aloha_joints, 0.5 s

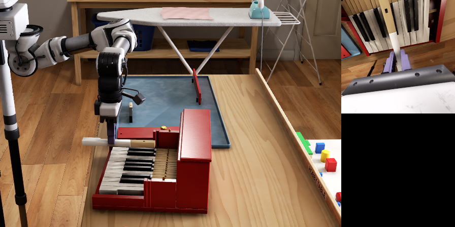R joints 7 108 89 91 72 91 87, 560 -435 144, 0 1 -100, -8 -100 -1, 15. Torso joints 600. Base. Camera 654 -1842 843, 5 91 -40, 100 -5 1
[0.122, 1.884, 1.555, 1.581, 1.254, 1.593, 1.519, 0.14, 0.600, 0.000, 0.000, 0.000]

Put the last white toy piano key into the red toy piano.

[0.460, 1.773, 1.673, 1.134, 1.349, 1.567, 1.655, 0.08, 0.600, 0.000, 0.000, 0.000]
